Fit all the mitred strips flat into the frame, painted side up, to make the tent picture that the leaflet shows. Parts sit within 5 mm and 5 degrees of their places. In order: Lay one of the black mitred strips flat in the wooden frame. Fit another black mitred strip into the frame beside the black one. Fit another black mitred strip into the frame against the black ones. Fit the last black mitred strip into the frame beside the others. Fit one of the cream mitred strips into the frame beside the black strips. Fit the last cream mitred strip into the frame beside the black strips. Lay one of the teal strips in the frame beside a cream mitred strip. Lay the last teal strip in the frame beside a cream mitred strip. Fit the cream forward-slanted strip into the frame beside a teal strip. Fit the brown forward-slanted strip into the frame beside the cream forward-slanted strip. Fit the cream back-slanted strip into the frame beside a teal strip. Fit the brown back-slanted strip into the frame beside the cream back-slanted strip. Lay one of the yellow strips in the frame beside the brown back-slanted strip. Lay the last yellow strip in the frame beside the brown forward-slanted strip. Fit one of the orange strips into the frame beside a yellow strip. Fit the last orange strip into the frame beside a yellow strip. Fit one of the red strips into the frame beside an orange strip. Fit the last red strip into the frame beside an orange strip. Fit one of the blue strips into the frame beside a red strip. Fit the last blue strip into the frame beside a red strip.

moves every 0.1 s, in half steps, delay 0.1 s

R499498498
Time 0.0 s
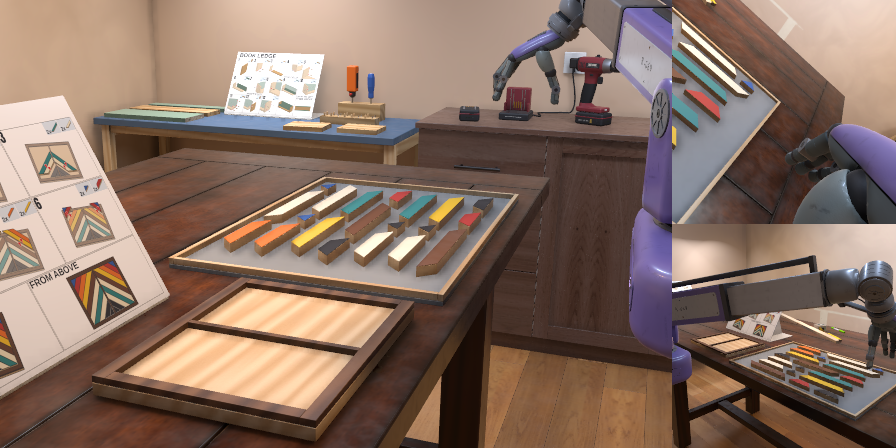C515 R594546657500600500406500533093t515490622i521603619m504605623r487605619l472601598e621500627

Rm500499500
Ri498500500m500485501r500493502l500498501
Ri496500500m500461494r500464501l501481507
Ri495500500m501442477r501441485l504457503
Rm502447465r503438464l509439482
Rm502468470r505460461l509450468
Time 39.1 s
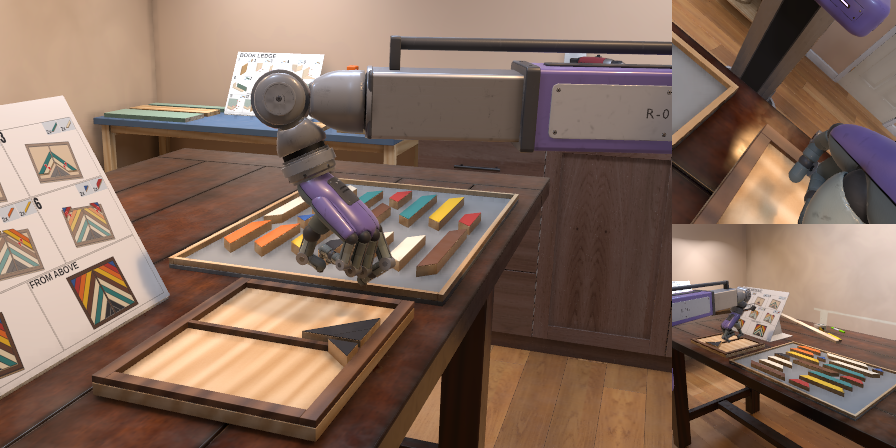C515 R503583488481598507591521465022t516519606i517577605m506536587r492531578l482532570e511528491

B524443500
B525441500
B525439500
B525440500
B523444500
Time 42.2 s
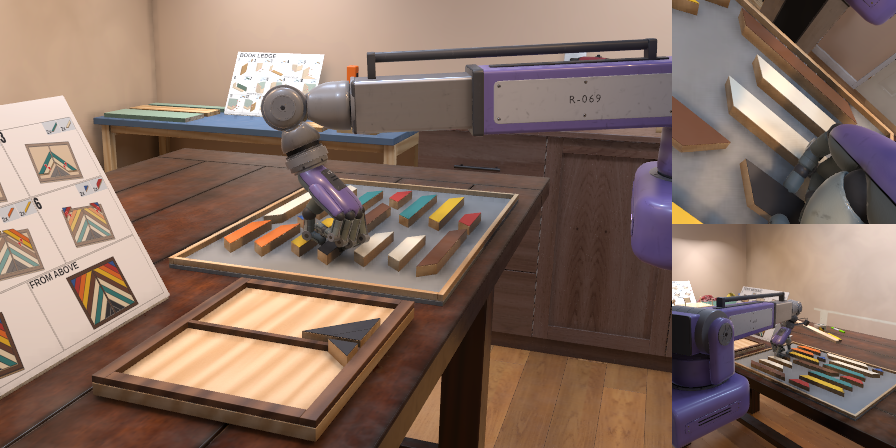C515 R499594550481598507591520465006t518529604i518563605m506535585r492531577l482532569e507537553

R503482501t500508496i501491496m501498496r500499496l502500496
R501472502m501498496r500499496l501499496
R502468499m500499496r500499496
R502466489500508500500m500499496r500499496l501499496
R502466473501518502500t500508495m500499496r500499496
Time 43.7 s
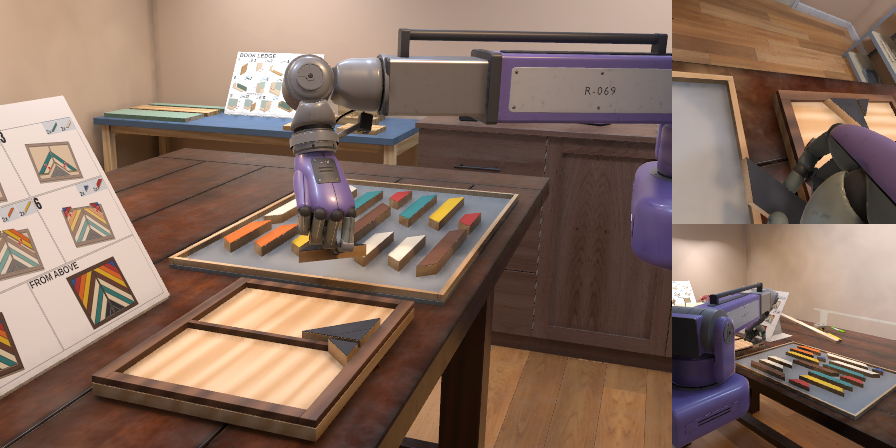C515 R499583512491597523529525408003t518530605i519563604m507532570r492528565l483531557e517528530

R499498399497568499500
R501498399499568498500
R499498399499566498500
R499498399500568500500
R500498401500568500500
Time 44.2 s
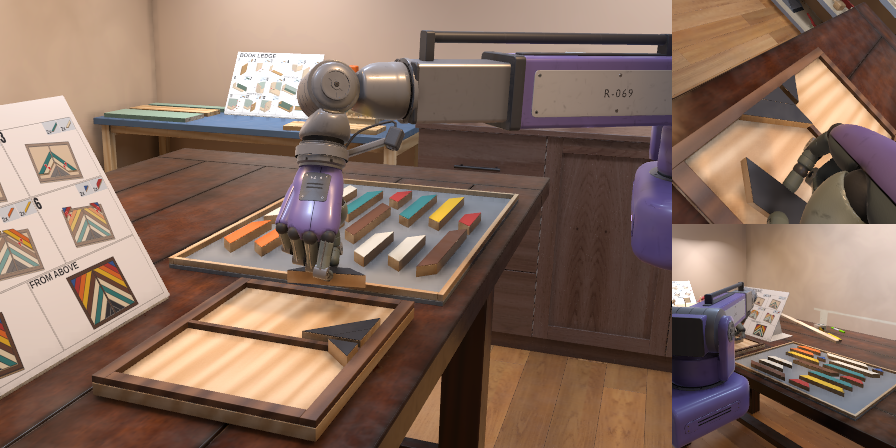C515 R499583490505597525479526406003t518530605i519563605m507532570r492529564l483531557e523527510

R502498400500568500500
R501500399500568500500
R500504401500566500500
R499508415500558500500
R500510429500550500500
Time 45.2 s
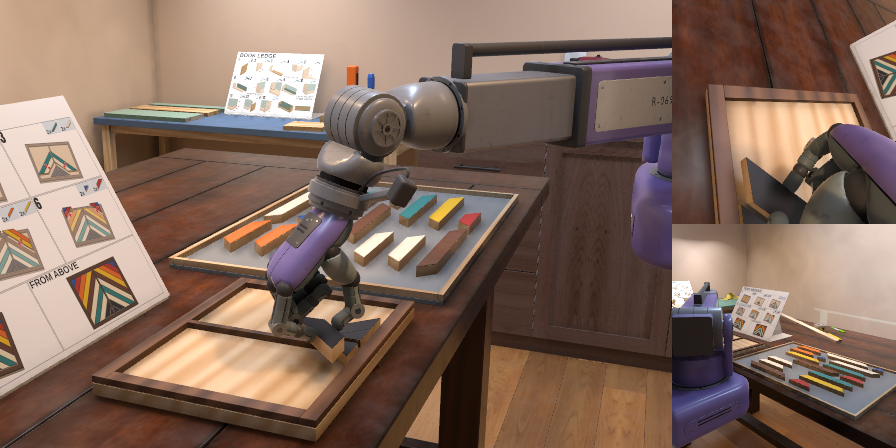C515 R499586448526596511412528462003t518530605i519563605m507532570r492529564l483531557e530529472

hold
hold
R500508500
R498516501502500499500
R501518502
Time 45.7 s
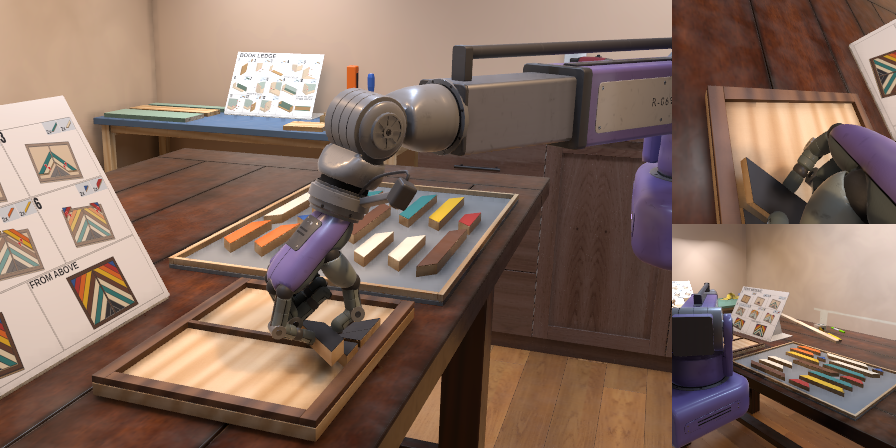C515 R499587448526596510412528463003t518530605i519563605m507532570r492529564l483531557e530530472

R503514503
R506508504
R506504504
R506502504
R506502504
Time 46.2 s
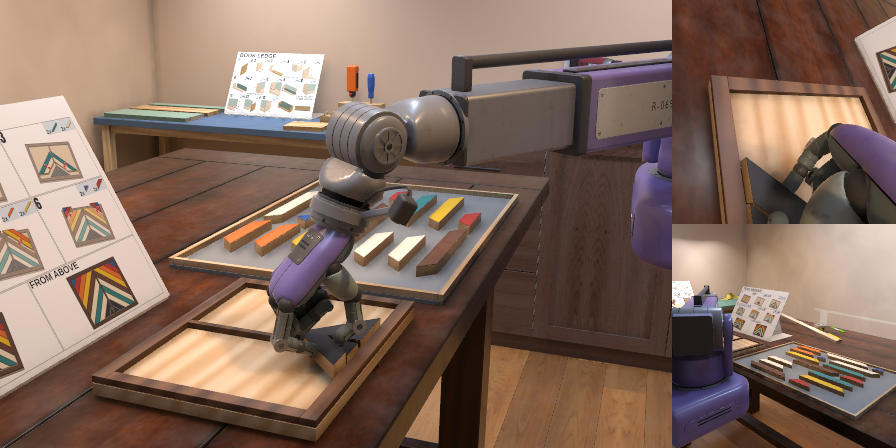C515 R500590449526596511412528463003t518530605i519563605m507532570r492529564l483531557e530533472

R505500502
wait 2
R503500503t500504498i500496499r500500499
Rt501500500i500499500r500499500l500499500
R503498503t500499500i500501500r499500500l499500500
R503496503r500501500l500501500
R503488503t500498500i500501500r500501500l500501500
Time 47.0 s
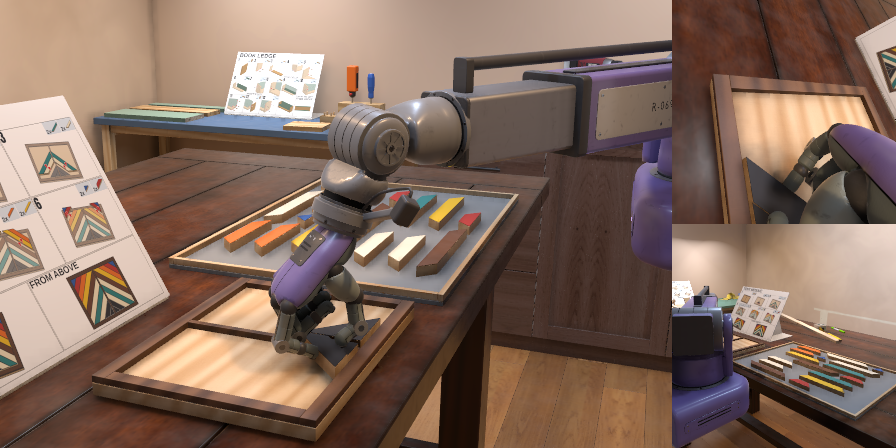C515 R500590449526596511412528463004t519530605i519564605m507532570r492528565l482531556e531533472

R503482503t500498500i500501500l501500500
R501474502t500495500i500505500m500500501l501500501
R501470504t499493500i499510500m500501508r500500503l500500507
R503472514500492500500t498491501i498511500m499501511l500500506
R505482530500482500500t498494501i498507500m499502511r499501510l500500507
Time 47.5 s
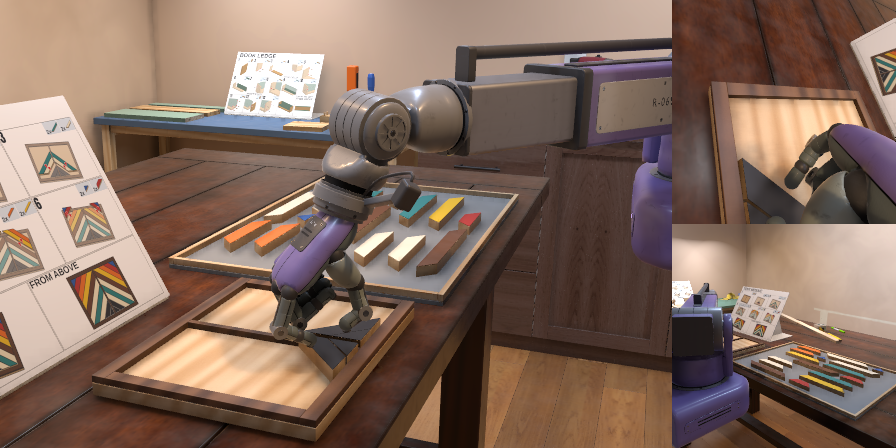C515 R500586449526596511412528463012t518525605i518570605m507532572r492529566l483531558e531529472

R508488548498470501500m499503509l501499507
R510490565499458503500m500503506l500500506
R513492583499446503500m500502504r500501503l500500505
R514496597499438503500t500501500r500501502
R515498604498434501500l500501502
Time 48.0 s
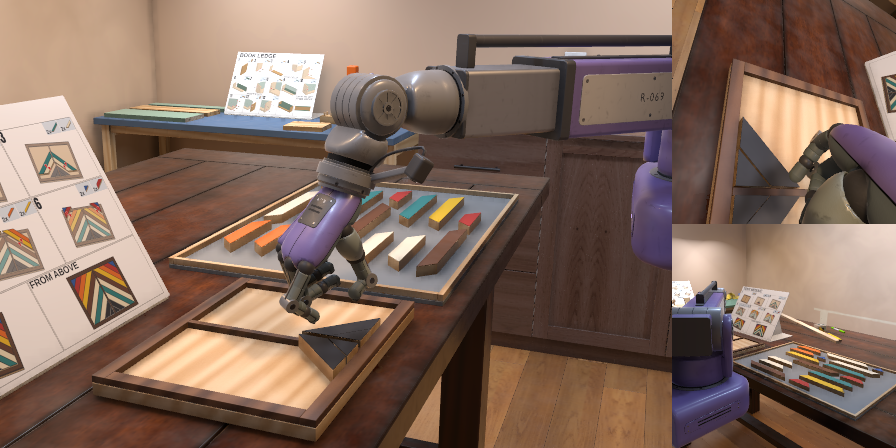C515 R502583460522596516423527443023t516519606i516577605m506536585r491530576l482531567e532527486

R515498606499432503500l500501502
R517498605499432503500
R518498607499432503500m500500501l500501502
R516500607501434502500
R516500607501432502500
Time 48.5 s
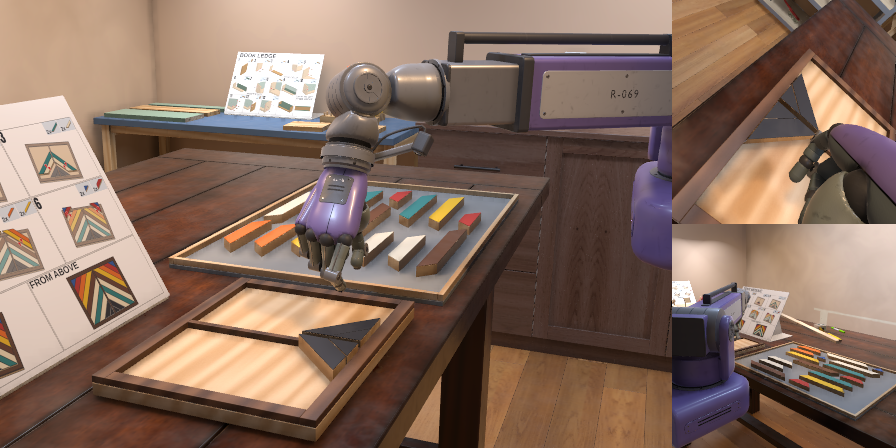C515 R506583488505597523471524407022t516519606i516577605m506536586r491531578l482532570e532528511

R516498607501432502500
R516498607500432500500
R517498609501432497500
R516500607503430497500
R514498608503430497500
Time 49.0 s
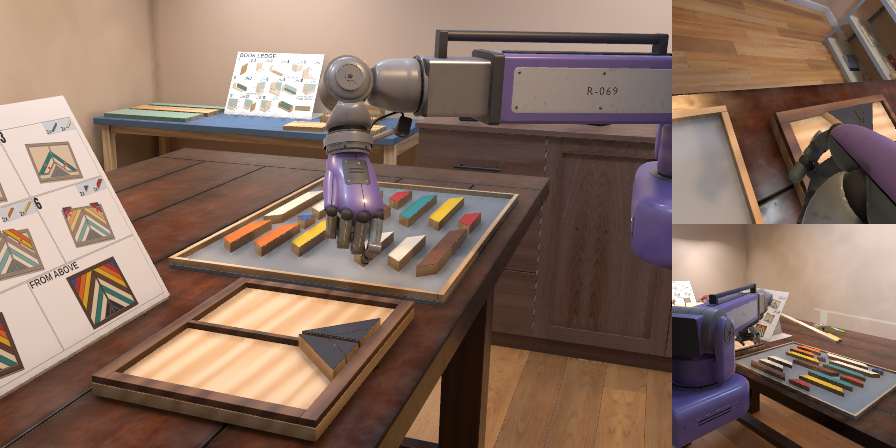C515 R510583514490597521527523406022t516520606i516577605m506536587r491531578l482532570e529528533

R514498608502430495500
R515502610504430494500
R514508608504432494500
R514514596502440495500
R510520582502450495500
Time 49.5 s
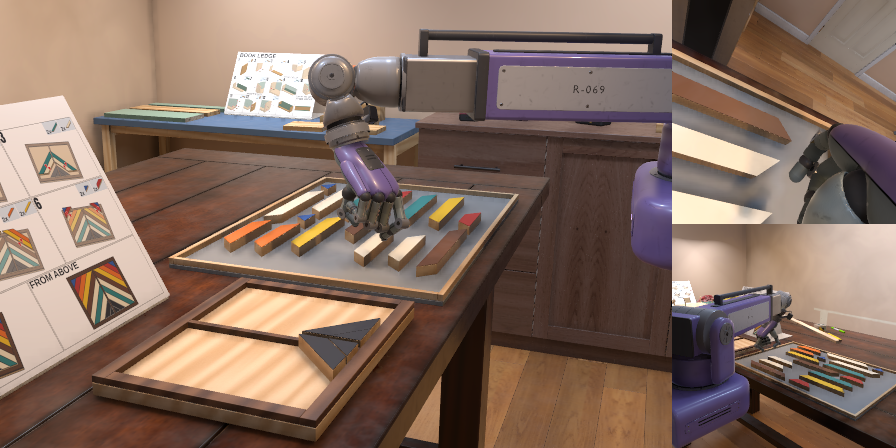C515 R513584540482598512576522439022t516520606i516577605m506536587r491531578l482532570e524529549

R509522561503462497500
R506518543504474499500
R505510524502486499500
R502504510502494499500
R501500504
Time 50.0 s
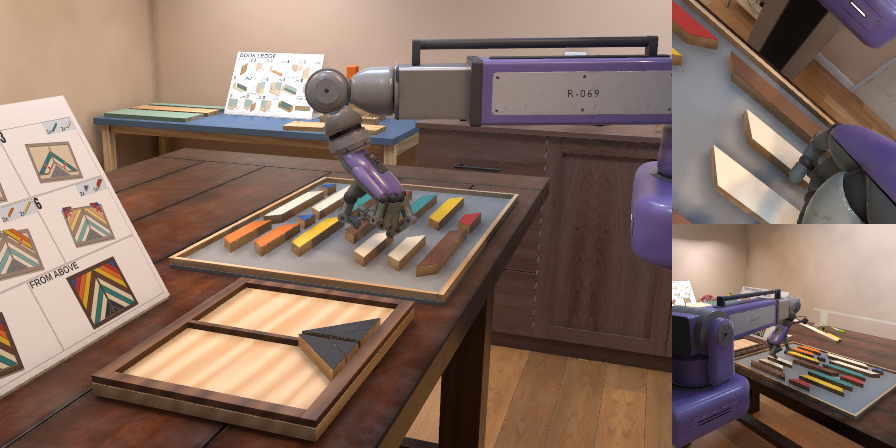C515 R515588554480598506591520464022t516520606i516577605m506536587r491531578l482532570e523533556

hold
hold
R501506502t500502498i500496500
R501514502t501504498i501495500
R501520504i501495500
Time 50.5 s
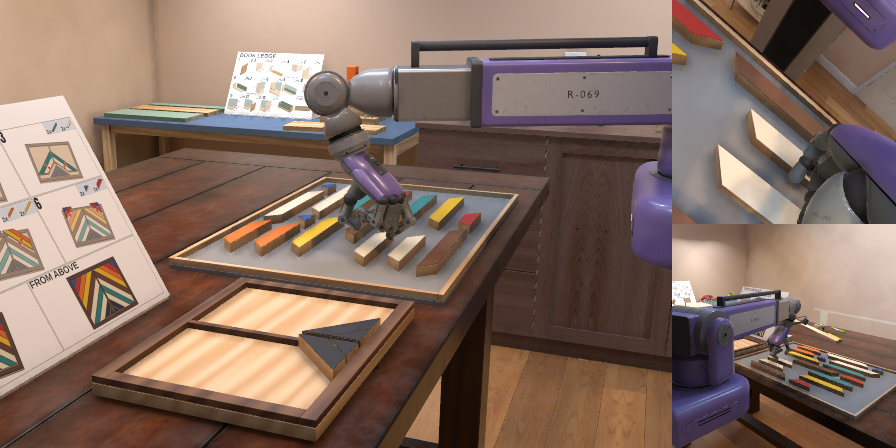C515 R515589554481598507591520465021t516520606i516576605m506536587r491531578l482532570e523533556

R503518503t501504499i501495500
R503514501t500504500i500495500
R503510501t500504500i500495500
Ri500495500
Rt501502500i501495500
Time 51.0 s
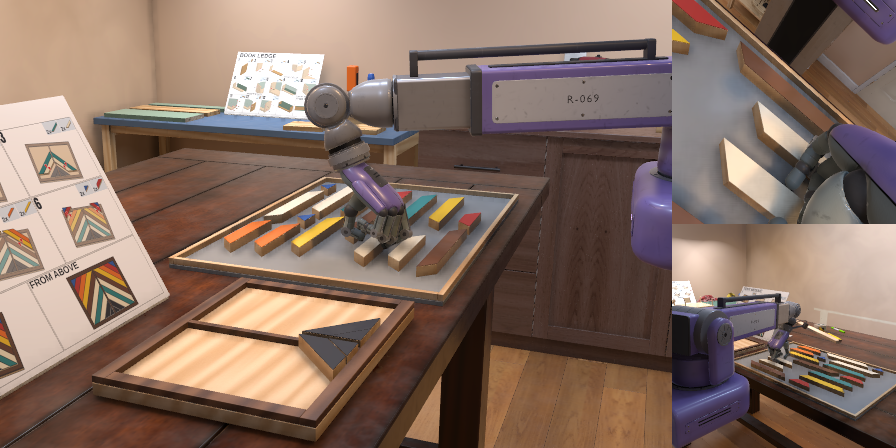C515 R515593554481598507591520465010t517526604i517568605m506536587r491531578l482532570e523537556

Rt501502500i501495499
Rt500503500i501495499
Rt500500499i500499499
Rt500502498i501497498m500500499r500500498l501500499
R501490502t500506497i501494497m500498496r500499496l501499497
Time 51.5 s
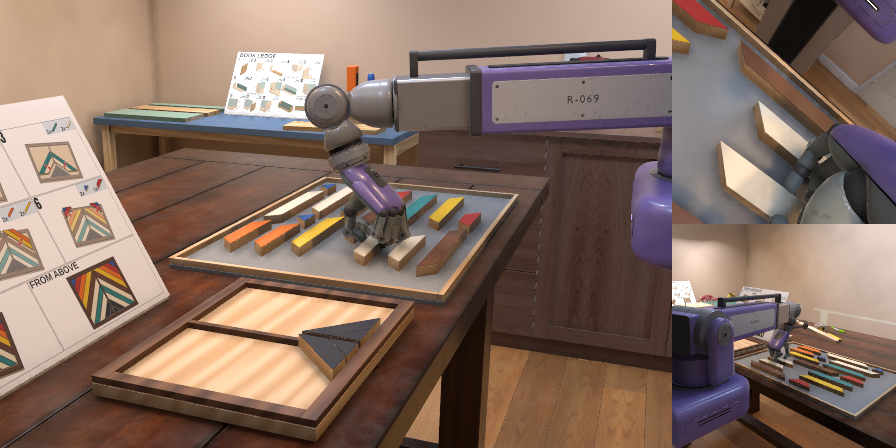C515 R515593554481598507591520465007t518528604i518564605m506536587r491531578l482532570e523537556

R501482502t500508497i501492496l502499496
R503472501m500498496r500499496l502499496
R502468499500502500500t500509496i501491496m500498496r500499496l502500496
R499466487501510502500m500498496r500499496l501500496
R495468472501518502500m500499496r500499496l501499496
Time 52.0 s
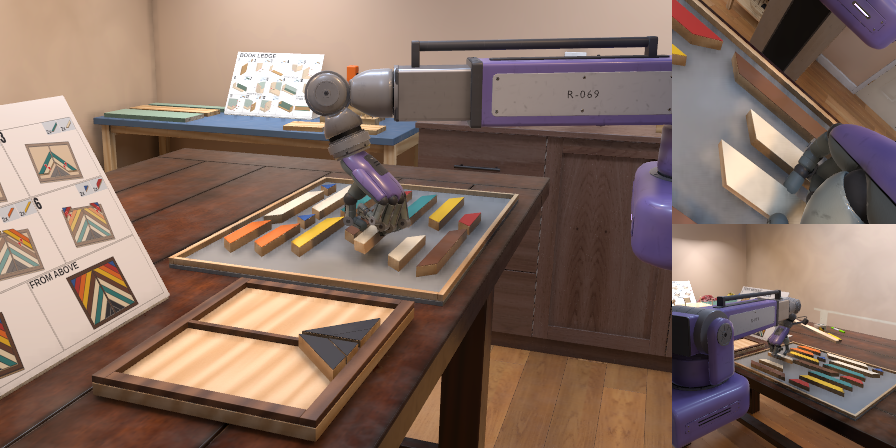C515 R515588554481598507591521464004t518529605i518562604m506533581r491530573l483531564e523533556

R492472452501530502500m500499496r500499496l501499496
R489480433499542503500t500509494m500499496r500499496l501500496
R486488413500554504500m500499496r500499496
R482492400500564504500m500499496r500499496
R482496393500568504500m500500496r500500496l500501498
